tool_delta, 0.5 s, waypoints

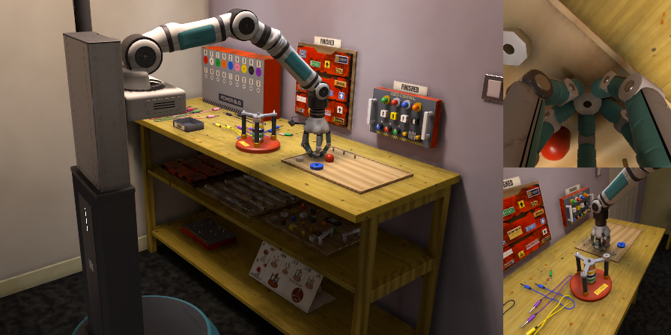R 257 679 2011, 0 100 0, 91 0 42, 22, tips 0 -18 146, 18 -5 147, 11 16 146, -12 15 146, -18 -6 147. Base. Camera 704, 0 35 94, 100 -1 0

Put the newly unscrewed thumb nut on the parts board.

R500500500500500500504t500498500i503499500m501502500r498501500l498499500 B500500500
